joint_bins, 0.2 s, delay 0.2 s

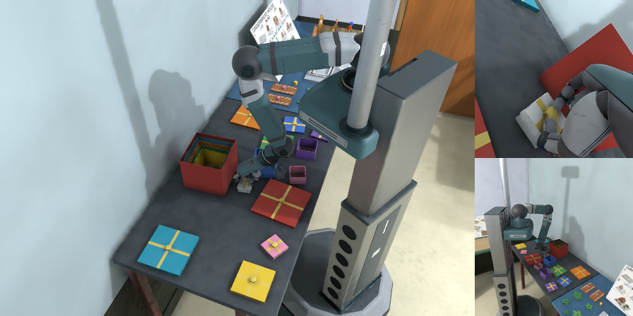R joints -48 89 116 -70 -8, 298 275 26, 16 5 -99, 58 80 14, 6, tips 17 32 106, 19 61 108, 7 45 63. Torso joints 905. Base. Camera -521 913 1213, 56 -42 -71, -63 -78 -4

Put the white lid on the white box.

128 128 127 130 128 6 128 128 128 128 128 128 128 128 128 128 128 128 128
